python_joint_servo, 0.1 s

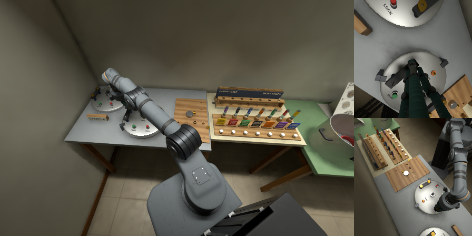R joints 2 -19 79 21 -33 85 -70, 778 119 114, 20 -8 -98, 88 -43 21, 25. Torso joints 826. Base. Head -28 51. Camera 7 133 834, 55 -29 -78, -47 -88 0
arm.servo_j([0.037, -0.327, 1.371, 0.361, -0.572, 1.477, -1.217])
arm.gripper.move(0.025)
torso.move(0.826)
base.move(0.000, 0.000, 0.000)
head.move(-0.490, 0.893)

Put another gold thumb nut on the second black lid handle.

arm.servo_j([0.067, -0.360, 1.402, 0.300, -0.570, 1.508, -0.713])
arm.gripper.move(0.015)
